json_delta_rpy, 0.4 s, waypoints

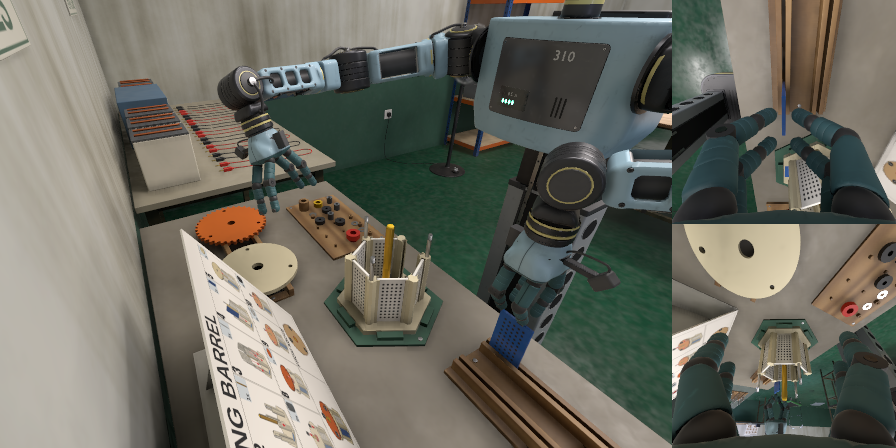R 566 -205 207, -20 37 -91, -87 -49 0, 112, tips 19 -66 131, 19 66 131, -19 66 131, -19 -66 131. L 368 217 144, 0 0 -100, 100 -2 0, 14, tips 18 15 131, 19 -15 131, -19 -16 132, -19 15 131. Base. Camera 801 396 538, -42 -73 -54, -86 51 -1

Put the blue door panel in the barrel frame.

{"right": {"position": {"x": 0.1, "y": 0.1, "z": 0.0}, "thumb": {"thumb_x": 0.0, "thumb_y": 0.1, "thumb_z": 0.0}, "index": {"index_x": 0.0, "index_y": -0.1, "index_z": 0.1}, "middle": {"middle_x": 0.0, "middle_y": -0.6, "middle_z": 0.2}, "ring": {"ring_x": 0.0, "ring_y": 0.5, "ring_z": 0.2}}, "left": {"position": {"x": 1.0, "y": -1.9, "z": -38.7}, "rotation": {"roll": 0.0, "pitch": 0.0, "yaw": 0.5}, "thumb": {"thumb_x": 0.0, "thumb_y": -0.1, "thumb_z": 0.0}, "index": {"index_x": 0.0, "index_y": -0.4, "index_z": 0.2}, "middle": {"middle_x": 0.0, "middle_y": 0.1, "middle_z": 0.0}, "ring": {"ring_x": 0.0, "ring_y": -0.4, "ring_z": 0.7}}}
